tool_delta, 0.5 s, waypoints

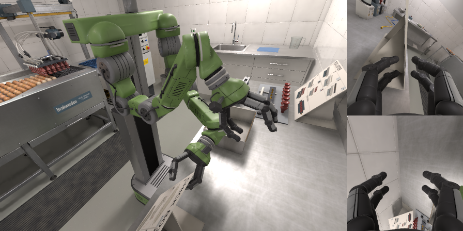R 192 279 317, 57 74 -35, -63 67 40, 77, tips 19 -47 147, 18 46 147, -18 47 147, -18 -47 147. L -20 469 292, -65 30 -70, -73 -50 47, 26, tips 18 21 146, 18 -21 146, -18 -21 146, -18 21 146. Base. Camera 623, -4 57 82, 100 8 0

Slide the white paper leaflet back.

R500500500500500500499t500500500i500500500m500500500r500500500 L509499524501500500492t500496500i500505500m500505500r500496500 B500500500
